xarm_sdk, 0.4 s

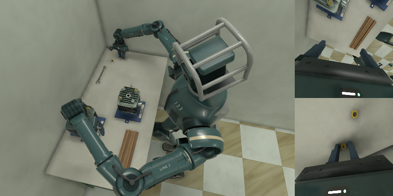R 430 -613 12, 0 1 -100, 82 -57 -1, 28. L 511 132 277, 0 0 -100, -100 1 -1, 110. Base. Camera 271 432 1016, -3 -54 -84, -100 3 1
right.set_servo_cartesian([430.2, -612.6, 12.2, -179.5, -0.3, 55.4])
right.set_gripper_position(216)
left.set_servo_cartesian([510.5, 131.9, 276.7, -179.7, -0.1, -90.7])
left.set_gripper_position(850)
base.move(0.0, 0.0, 0.0)

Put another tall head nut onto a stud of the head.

right.set_servo_cartesian([429.6, -612.4, 12.3, -179.5, -0.3, 55.4])
right.set_gripper_position(62)
left.set_servo_cartesian([510.3, 132.1, 277.0, -179.7, -0.1, -90.7])
base.move(0.0, 0.2, 0.0)
